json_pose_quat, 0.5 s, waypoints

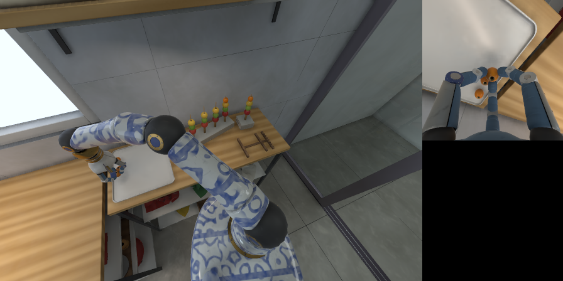R 335 533 59, 1 0 -100, -25 97 0, 21, tips 0 -20 146, 16 9 146, -15 9 146. Base. Camera 12 145 698, 58 -6 -81, -10 -99 0
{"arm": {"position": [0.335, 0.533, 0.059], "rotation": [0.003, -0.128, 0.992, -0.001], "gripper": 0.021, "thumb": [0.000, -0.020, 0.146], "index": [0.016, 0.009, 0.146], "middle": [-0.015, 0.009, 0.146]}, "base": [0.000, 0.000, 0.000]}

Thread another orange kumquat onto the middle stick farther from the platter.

{"arm": {"position": [0.387, 0.454, 0.141], "rotation": [0.004, -0.130, 0.992, -0.004], "gripper": 0.007, "thumb": [0.000, -0.013, 0.143], "index": [0.008, 0.004, 0.142], "middle": [-0.006, 0.004, 0.142]}}
